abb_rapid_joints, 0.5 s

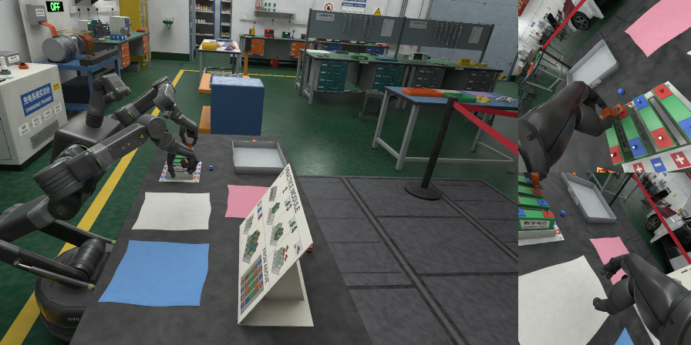R joints 152 67 -104 109 109 -73 9, 500 -261 963, 0 0 -100, 82 57 0, 49, tips 14 15 124, 24 79 125, 6 79 125, -10 40 66, -22 39 60. L joints 144 38 -96 122 85 -90 87, 483 115 928, 1 4 -100, -99 -10 -2, 6, tips 16 -32 124, 15 -62 125, 7 -45 63, -10 -43 56, -22 -42 51. Torso joints 100. Base. Camera 675 -1367 1513, 9 90 -44, 100 -6 8
T_ROB_R: MoveAbsJ [151.6,67.1,-104.0,109.3,109.0,-72.5,9.1], vmax, fine, tool0;
T_ROB_R: g_MoveTo 48.7;
T_ROB_R: Set_thumb [14.5,15.0,124.2];
T_ROB_R: Set_index [23.9,78.8,125.1];
T_ROB_R: Set_middle [6.3,78.6,124.9];
T_ROB_R: Set_ring [-9.8,40.1,66.0];
T_ROB_R: Set_little [-21.5,38.7,59.8];
T_ROB_L: MoveAbsJ [144.2,38.1,-95.7,122.0,85.1,-90.4,87.4], vmax, fine, tool0;
T_ROB_L: g_MoveTo 6.5;
T_ROB_L: Set_thumb [15.9,-31.8,123.8];
T_ROB_L: Set_index [15.3,-61.7,125.3];
T_ROB_L: Set_middle [6.6,-44.9,63.0];
T_ROB_L: Set_ring [-10.2,-43.3,55.5];
T_ROB_L: Set_little [-22.1,-41.9,51.1];
Set_torso [99.7];
Set_base [0.0,0.0,0.0];

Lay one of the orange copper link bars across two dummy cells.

T_ROB_R: g_MoveTo 49.0;
T_ROB_R: Set_thumb [14.6,15.1,124.2];
T_ROB_R: Set_index [23.9,78.6,125.1];
T_ROB_R: Set_middle [6.2,78.3,124.9];
T_ROB_R: Set_little [-21.3,38.6,59.8];
T_ROB_L: MoveAbsJ [143.4,36.7,-95.8,119.2,87.8,-91.5,82.8], vmax, fine, tool0;
T_ROB_L: g_MoveTo 0.0;
T_ROB_L: Set_thumb [17.1,-43.2,120.3];
T_ROB_L: Set_index [17.2,-50.8,121.8];
T_ROB_L: Set_ring [-10.5,-42.8,55.6];
T_ROB_L: Set_little [-21.7,-41.9,51.3];
